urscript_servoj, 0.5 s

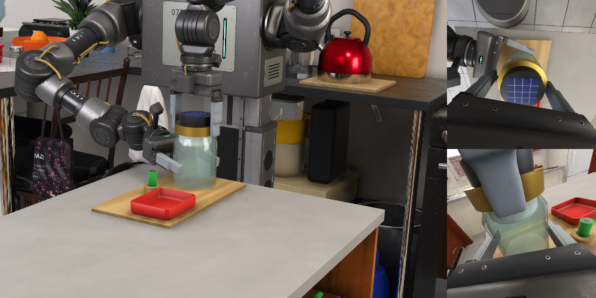R joints 71 9 -116 102 24 -24 -111, 473 192 935, 34 93 -17, 94 -34 -1, 93. L joints 123 24 -120 117 -64 20 -13, 471 186 1018, 0 0 -100, 21 98 0, 99. Torso joints 721. Camera 1824 941 1363, -86 -44 -25, -46 89 3
servoj([1.2436, 0.1490, -2.0190, 1.7741, 0.4205, -0.4224, -1.9450]) # right
rq_move(39) # right
servoj([2.1416, 0.4271, -2.0875, 2.0396, -1.1112, 0.3452, -0.2282]) # left
rq_move(26) # left
set_torso([0.721])

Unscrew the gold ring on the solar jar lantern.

servoj([1.2451, 0.1476, -2.0190, 1.7740, 0.4187, -0.4262, -1.9458]) # right
rq_move(65) # right
servoj([2.1862, 0.4044, -2.1609, 2.0462, -1.0364, 0.3560, -1.2223]) # left
